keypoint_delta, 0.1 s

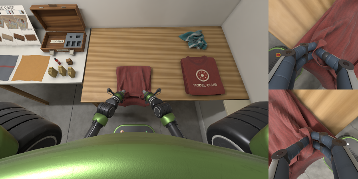R 100 828 291, -1 88 47, 74 32 -59, 1, tips 0 -16 145, 12 3 146, -12 3 146. L -103 828 293, -1 88 47, 72 -32 61, 0, tips 0 13 144, 12 -1 145, -12 0 145. Base. Head 0 68. Camera 886, 0 93 37, 100 0 0

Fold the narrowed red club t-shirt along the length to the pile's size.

R500509495503502498497499503t500528485i500479489m500480489 L501508495503499503497502498t500474485i500520489m500520489 B500500500 E500499
